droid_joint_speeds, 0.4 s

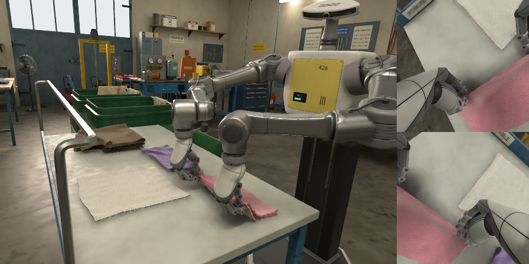R joints 69 30 -70 78 78 -87 62, 650 -68 853, -65 2 -76, 76 -3 -65, 0, tips 18 49 132, 28 61 136, 7 61 136, -11 53 132. L joints 66 37 -66 80 78 -88 52, 657 147 853, -65 2 -76, -76 3 65, 0, tips 19 -50 131, 26 -65 136, 7 -61 135, -12 -56 131. Torso joints 720. Base. Camera 1149 608 1236, -57 -78 -26, -81 58 4

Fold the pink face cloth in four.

[0.03, -0.18, 0.00, -0.45, 0.09, 0.00, -0.27, 1.00, 0.000, 0.000, 0.000, 0.000, 0.000, 0.000, 0.000, 0.000, 0.000, 0.000, 0.000, 0.000, 0.05, -0.19, -0.03, -0.44, 0.07, -0.02, -0.24, 1.00, 0.000, 0.000, 0.000, 0.000, 0.000, 0.000, 0.000, 0.000, 0.000, 0.000, 0.000, 0.000, 0.000, 0.000, 0.000, 0.000]
